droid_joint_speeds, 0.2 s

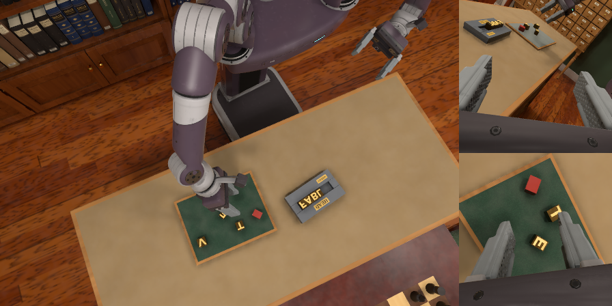R joints 42 28 20 93 48 41 32, 459 -403 121, 42 28 -86, 86 -41 29, 51. L joints 46 -4 85 91 -115 -89 -153, 299 143 152, 36 -93 -8, -87 -36 33, 94. Torso joints 659. Base. Camera 546 -451 959, -24 12 -96, 48 88 -1

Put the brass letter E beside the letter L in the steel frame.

[0.31, 0.00, 0.07, 0.09, 0.85, 0.20, 0.59, 0.46, 0.00, 0.00, 0.00, 0.00, 0.00, 0.00, 0.00, 0.00, 0.000, 0.000, 0.000, 0.00]
